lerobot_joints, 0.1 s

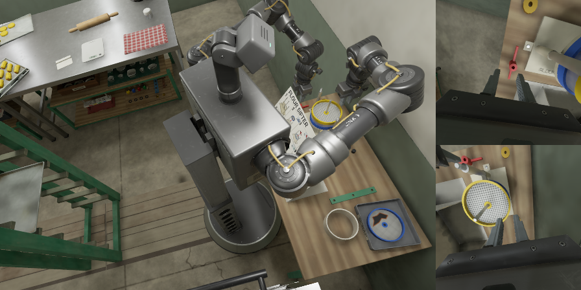R joints 102 -1 -113 77 -69 16 91, 574 -26 214, 1 0 -100, 98 -22 1, 22. L joints 92 19 -123 99 -58 -3 -27, 507 173 90, -1 0 -100, -26 -97 0, 36. Torso joints 880. Base. Camera -109 -432 1154, 10 48 -87, 87 -46 -15
{"right_j1.pos": 101.5, "right_j2.pos": -0.9, "right_j3.pos": -113.2, "right_j4.pos": 76.7, "right_j5.pos": -69.3, "right_j6.pos": 15.6, "right_j7.pos": 91.1, "right_grip.pos": 20, "left_j1.pos": 92.1, "left_j2.pos": 19.5, "left_j3.pos": -122.5, "left_j4.pos": 99.1, "left_j5.pos": -58.2, "left_j6.pos": -3.0, "left_j7.pos": -26.8, "left_grip.pos": 32, "t1.pos": 880.0, "forward.pos": 0.0, "left.pos": 0.0, "turn_left.pos": 0.0}

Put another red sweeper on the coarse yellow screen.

{"right_j1.pos": 105.1, "right_j2.pos": 7.1, "right_j3.pos": -111.8, "right_j4.pos": 91.0, "right_j5.pos": -70.0, "right_j6.pos": 13.9, "right_j7.pos": 93.3, "right_grip.pos": 20, "left_j1.pos": 90.2, "left_j2.pos": 17.8, "left_j3.pos": -122.7, "left_j4.pos": 97.4, "left_j5.pos": -57.5, "left_j6.pos": -4.3, "left_j7.pos": -26.6, "left_grip.pos": 32, "t1.pos": 880.0, "forward.pos": -0.2, "left.pos": 0.0, "turn_left.pos": 0.0}
